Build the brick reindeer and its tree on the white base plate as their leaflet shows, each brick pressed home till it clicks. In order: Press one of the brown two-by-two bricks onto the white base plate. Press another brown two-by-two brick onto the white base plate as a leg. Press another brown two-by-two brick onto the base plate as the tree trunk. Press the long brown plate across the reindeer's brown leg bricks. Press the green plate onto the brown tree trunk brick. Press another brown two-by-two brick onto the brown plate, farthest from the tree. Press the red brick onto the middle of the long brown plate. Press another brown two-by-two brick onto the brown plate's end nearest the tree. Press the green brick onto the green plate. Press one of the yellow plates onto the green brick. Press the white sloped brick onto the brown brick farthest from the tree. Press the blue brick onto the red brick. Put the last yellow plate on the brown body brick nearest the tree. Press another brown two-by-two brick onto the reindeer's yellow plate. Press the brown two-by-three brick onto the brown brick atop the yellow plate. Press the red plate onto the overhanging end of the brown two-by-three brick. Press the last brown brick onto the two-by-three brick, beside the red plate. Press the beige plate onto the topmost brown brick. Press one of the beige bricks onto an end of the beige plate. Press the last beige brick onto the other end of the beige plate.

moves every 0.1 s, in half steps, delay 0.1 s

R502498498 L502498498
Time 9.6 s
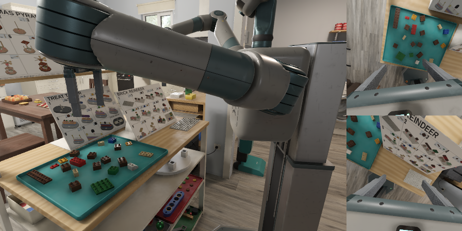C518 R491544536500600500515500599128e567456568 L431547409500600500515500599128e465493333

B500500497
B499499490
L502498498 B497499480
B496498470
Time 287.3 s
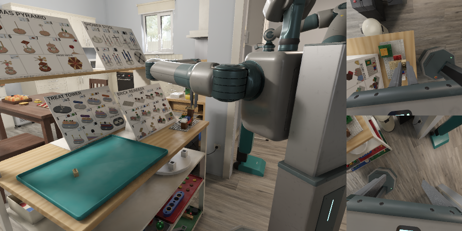C518 R646544565500600500590500543128e715458519 L534586560500600500589500454015e480520494

hold
L498504498
L498500498
L498498498
L498496498
hold
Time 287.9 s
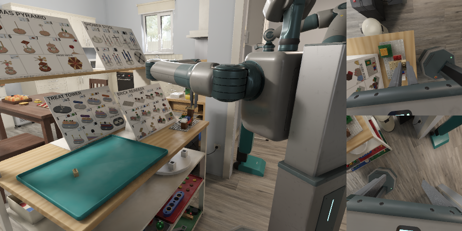C518 R646545566500600500590500543128e715458519 L534586561500600500589500454015e480520495

hold
hold
hold
L499494496
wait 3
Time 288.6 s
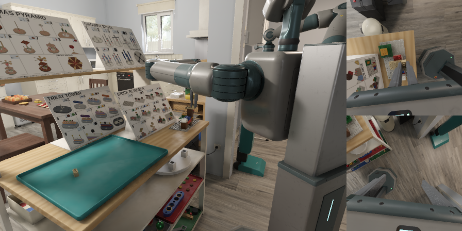C518 R646544566500600500590500543128e715458519 L534585560500600500589500454015e480520494

L500496498
hold
hold
L498496498502500500529
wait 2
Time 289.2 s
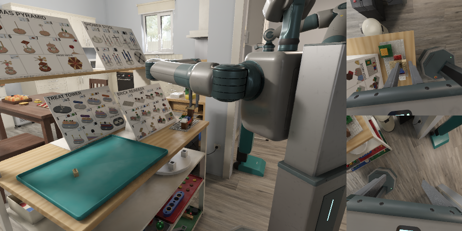C518 R646544566500600500590500543128e715458519 L534585561500600500589500454044e480520494

L498500498500500500500
L498488498
L499464496e504476501
L488452479
L468458448500504500500
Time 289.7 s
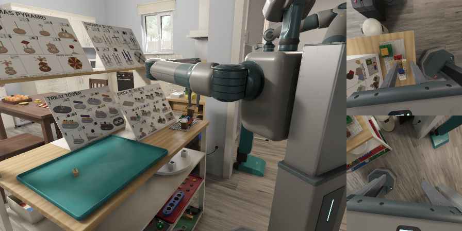C518 R646545566500600500590500543128e715458519 L534584561500600500589500454044e480519494

L448482413500506500500
L430500390500508500500
L422512378500508500500
L419518374498510500500e407512393
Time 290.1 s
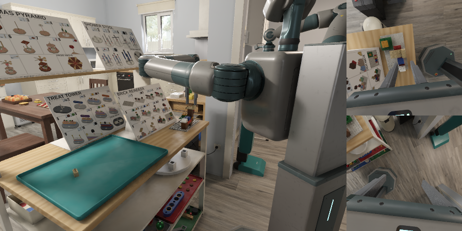C518 R646544566500600500590500543128e715458519 L527579550500600501588501452044e471516486

L422520372498510500500
L420520372498510500500
L417520373498510500500
L413522376498510500500
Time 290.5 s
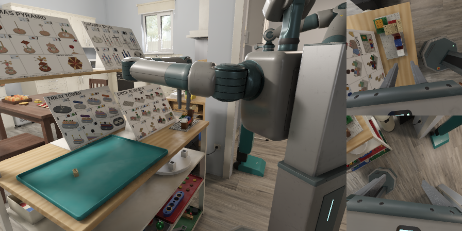C518 R646544566500600499590500543128e716458519 L515582531500600501585501448044e456518468

L410522380498510500500
L407522381498510500500
L405520385498510500500e452510354
L402520388498510500500
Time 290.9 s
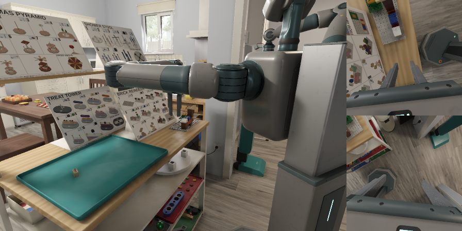C518 R646544565500600500590500543128e715458519 L500586512500600501582501443044e445521446

L399520392498510502500
L396520395498510502500
L396520395498510502500
L394520395498510500500
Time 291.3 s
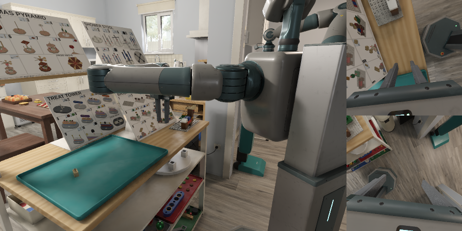C518 R646544565500600500590500543128e715458519 L484589494500600501579500438044e439523422

L394520395500510500500
L394518397500510502500
L396518397500510502500
L395518399500510502500
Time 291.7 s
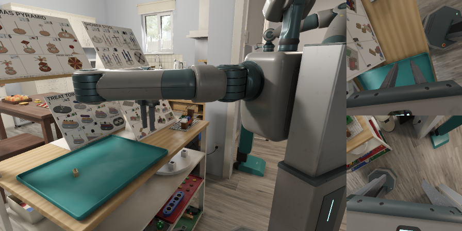C518 R646544565500600500590500543128e715458519 L467592478501600500575500434044e440525397

L395518399500510502500
L394520397500510502500
L394520397500508502500
L394520397500508500500
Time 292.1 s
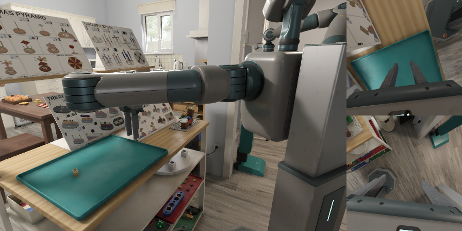C518 R646544565500600500590500543128e715458519 L450596462500600500571500430044e444526377

L396518397500510500500
Re497500503 L396518397500510502500e534502428
L396518397500510502500
L394518397500510502500
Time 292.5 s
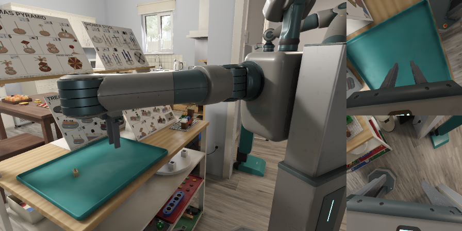C518 R646544565500600500590500543128e715458519 L433599445501600500567500426044e450525362

L397518400500510502500
L401518402500510502500
L411516413500508502500
L421514421500506502500
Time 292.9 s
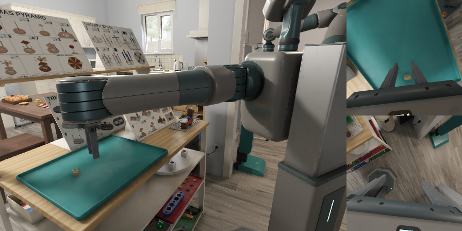C518 R646544565500600500590500543128e715458519 L416602430501600501563500422044e455525354

L441516442500504502500
L463522461
L482522480
L494516490
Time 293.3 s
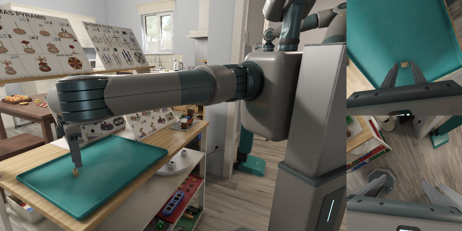C518 R646544565500600500590500543128e715458519 L405606419501600501561500421044e456525352

hold
hold
hold
hold
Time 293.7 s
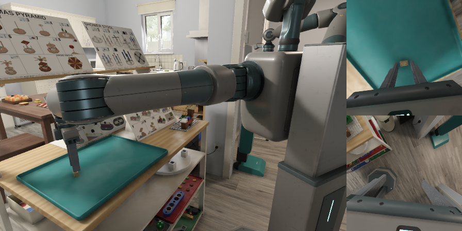C518 R646544565500600500590500543128e715458519 L404608418500600500561500420044e456525352

hold
L504498501
L505498503
hold
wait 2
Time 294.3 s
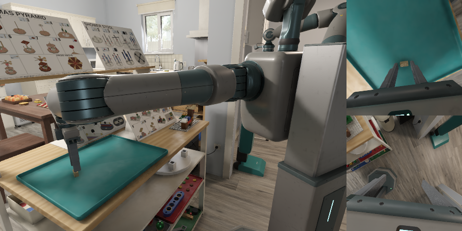C518 R646544565500600500590500543128e715458519 L405608418500600500561500420044e456525352

hold
L502508498500502500500
L500518498e495506505
L500530498e494506507
L502532500e494506507
L502528500e494504507
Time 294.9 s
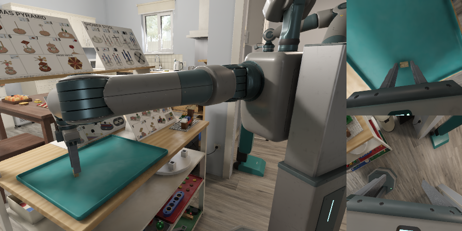C518 R646544565500600500590500543128e715458519 L404611418501600500560500420044e455525353

L502522500e495502505
Le497502503
hold
hold
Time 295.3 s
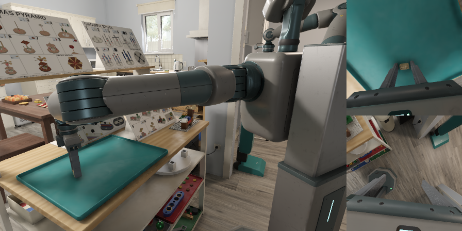C518 R646544565500600500590500543128e715459519 L404615418500600500560500420044e455526353

hold
L502498498500500502460
L502498498500500502460
L502498498500500500460
L502498498500500500490
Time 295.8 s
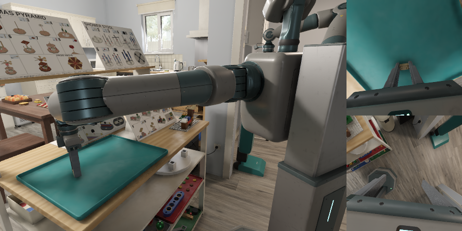C518 R646544565500600500590500543128e715459519 L404615418500600500560500420030e455526353

L502494500500500500490
L504474501500500500490
L507454506
L527444528500506500500
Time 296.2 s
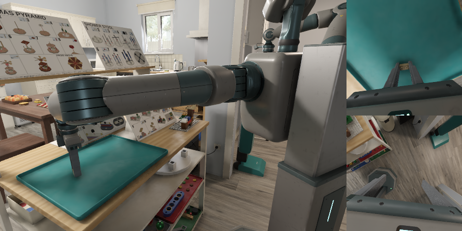C518 R646544565500600500590500543128e715459519 L404614418500600500560500420031e455526353

L551448558500512500500
L573458586500518500500
L586468603500522500500
L593474608500524500500
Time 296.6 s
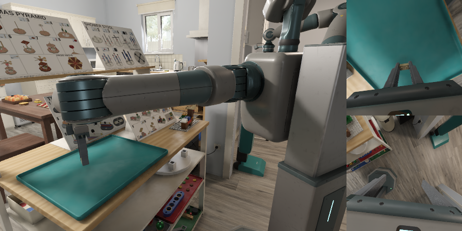C518 R646544565500600500590500543128e715459519 L414606430500600500553500415031e454525356

L594476611500526498500
L595476609500526498500
L594476611500526498500
L594476611500524500500
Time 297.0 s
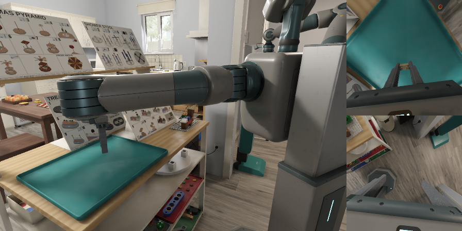C518 R646544565500600500590500543128e715459519 L428602448500600500541500409031e448526366

L596476611500524500500e463502594
Re499496504 L596476611500524500500e465498603
L594476611500526498500e466496609
L594476611500526498500e470496618
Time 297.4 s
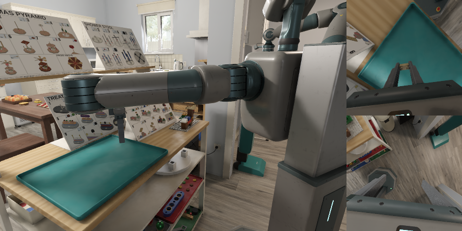C518 R646544565500600500590500543128e715458519 L443599466500600500528500404031e443526381

L595476609500526498500e475496622
L594476611502524500500e478494628
L594476611502524500500e487492632
L594476611502524500500e494490638
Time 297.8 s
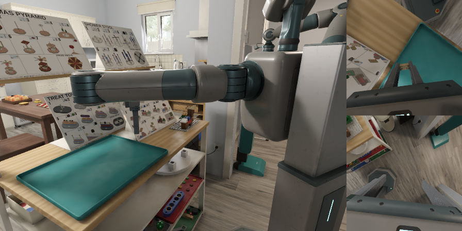C518 R646544565500600500590500543128e715458519 L456596482500600500516500401031e440526396

L595476609500524500500
L595476609500526500500
L594476611500526498500
L594476611500526498500
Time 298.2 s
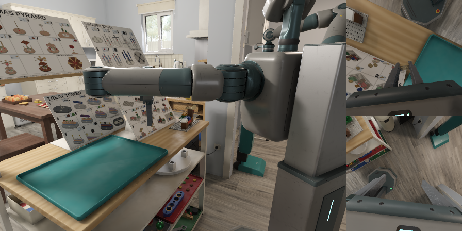C518 R646544565500600500590500543128e715458519 L471592500499600499502499400031e439524418

L594476611502524498500e532488642
L592476610502524500500e540484642
L593476608502524500500e546484635
L593476608502526500500e554488635
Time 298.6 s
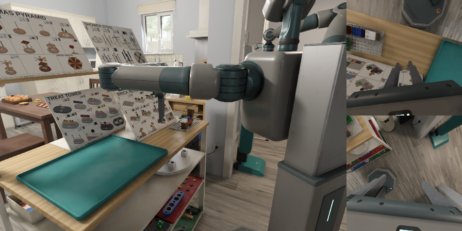C518 R646544565500600500590500543128e715458519 L486589518500600499488499401031e443522441

L593476608502526500500e561486630
L594476611502526500500
L592478610502524500500
L594476611502524500500
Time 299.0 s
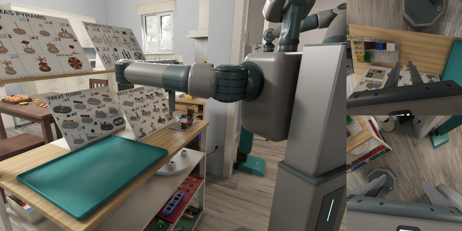C518 R646545566500600500590500543128e715459519 L500585536500600499474499403031e452520462

L593476608502524500500
L590478604502524500500
L583480598502522498500e590488595
L571486585502520498500
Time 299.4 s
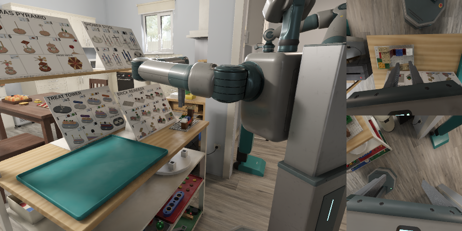C518 R646544566500600500590500543128e715459519 L515582554500600499462499408031e466518481

L558494570502516498500
L537510545
L520522523
L507520506
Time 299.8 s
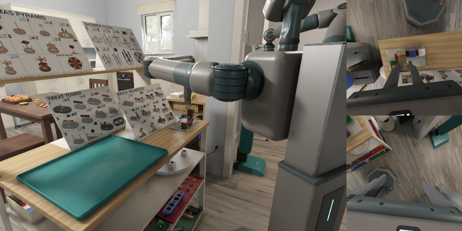C518 R647545566500600500590500543128e716458519 L524581565500600499454500411031e478517493

hold
hold
hold
hold
hold
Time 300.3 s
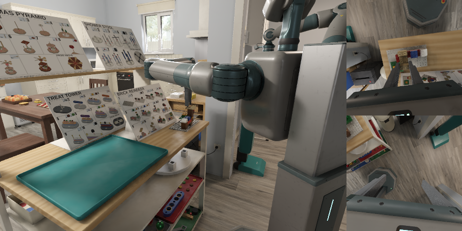C518 R646544566500600500590500543128e716458519 L525584565500600500454500411031e479519493

hold
L495500495
hold
hold
hold
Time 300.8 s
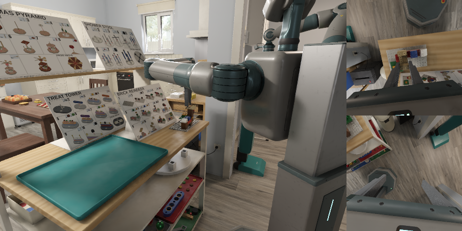C518 R646544566500600500590500543128e716458519 L524584565500600500454500411031e478519493

hold
L498500500
L498502502
L498504502
L498504500
hold
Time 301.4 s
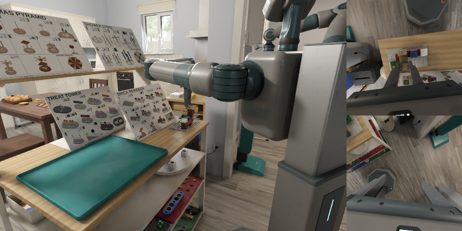C518 R646544566500600500590500543128e716458519 L524585566500600500454500411031e478519493

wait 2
L501500496
L501502496
L501504496
L498506498
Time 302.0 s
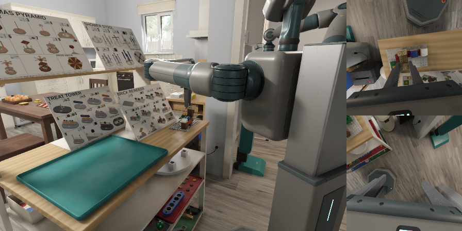C518 R646544566500600500590500543128e716458519 L524585565500600500454500411031e478520493

L498508498
L498510498
L499512496
L499514496
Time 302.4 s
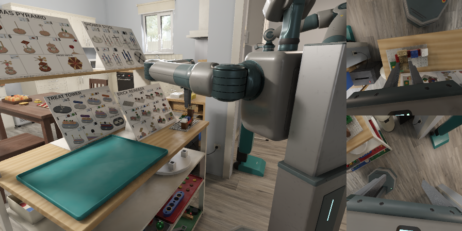C518 R646544565500600500590500543128e716458519 L524586566500600500454500411031e478520493

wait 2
L499504496
L499500496
L499498496
L499496496
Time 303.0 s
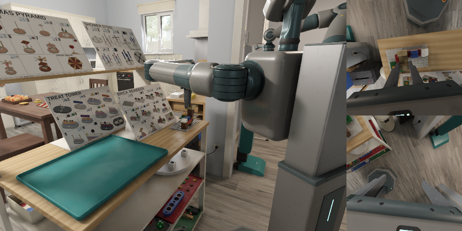C518 R646545566500600500590500543128e715458519 L524587566500600500454500411031e478521493

hold
hold
hold
L500496498500500500511
hold
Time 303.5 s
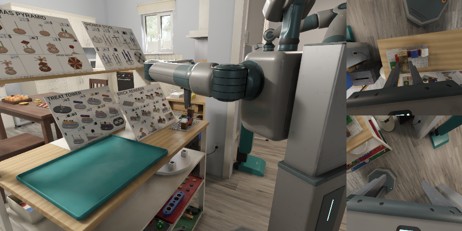C518 R646544566500600500590500543128e716458519 L524587565500600500454500411031e478521493

L500492498
L498474498
L498450498
L501416496e506450499
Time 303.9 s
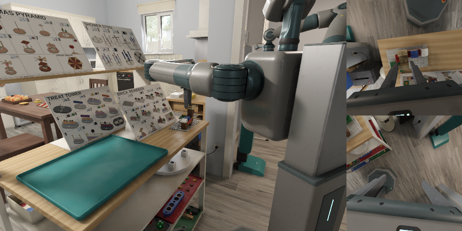C518 R646544566500600500590500543128e716458519 L524586565500600500454500411042e478520493

L505392489
L521392462
L538408429
L552434403
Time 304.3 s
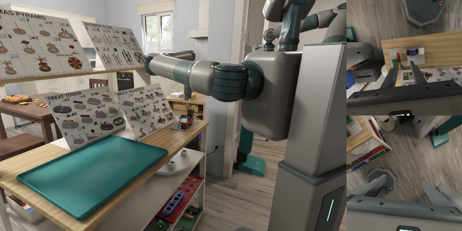C518 R646545566500600500590500543128e716458519 L525571564500600500454500411042e479512493

L556450396e479468475
L553464401e482472478
L548472414
L536478430
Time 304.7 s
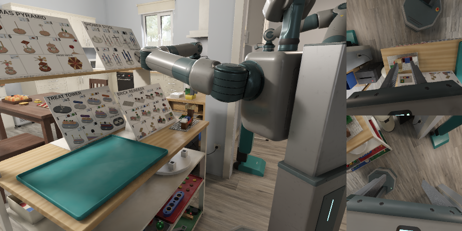C518 R646544565500600500590500543128e716458519 L534562549500600501454501411042e475506488

L528484447498500500500
L516490467
hold
hold
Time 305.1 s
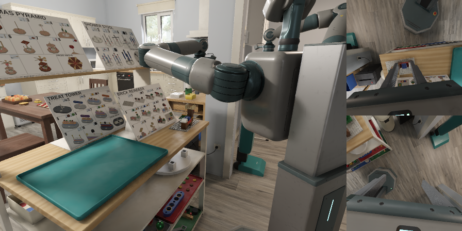C518 R646544566500600500590500543128e715458519 L539559540500600500454500411042e474503486

hold
hold
hold
hold
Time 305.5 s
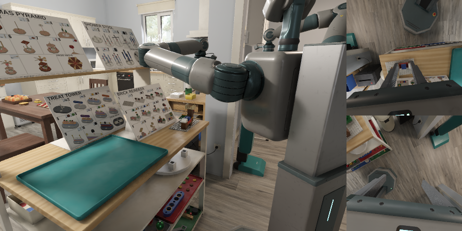C518 R646545566500600500590500543128e715458519 L539559540500600500454500411042e474503486

hold
hold
hold
hold
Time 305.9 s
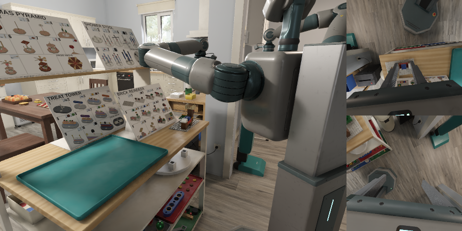C518 R646544566500600500590500543128e716458519 L539559540500600500454500411042e474503486

done
